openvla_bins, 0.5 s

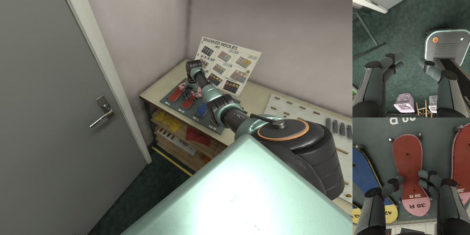R 95 -128 901, 1 60 80, -75 -53 40, 29, tips 0 -24 145, 12 22 146, -12 23 147. L -326 549 508, -9 68 72, 86 -31 40, 30, tips 0 24 145, 12 -23 147, -12 -23 147. Base. Head -36 52. Camera 1512, 0 -61 -79

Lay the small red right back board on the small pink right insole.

128 128 128 128 128 128 85 128 113 131 128 140 130 128 141 130 128 128 128 128 128 128 61 128 128 128 128 128 128 128 128 128 128 128 128 128 128
